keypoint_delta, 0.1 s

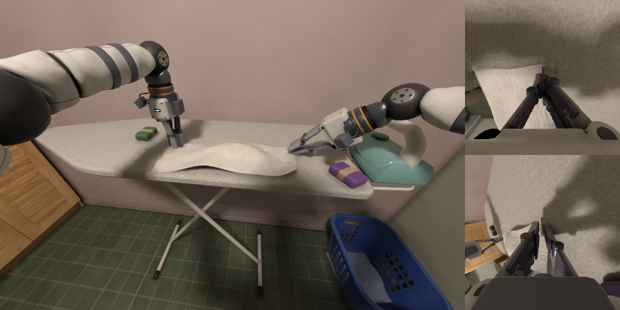R 194 250 392, -61 70 37, 60 72 -36, 12. L -184 255 430, 1 100 0, 15 0 99, 0. Camera 1152, 0 57 82, 100 0 0

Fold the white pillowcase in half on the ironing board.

R505495500497497502505507496 L499493500501501503499501494
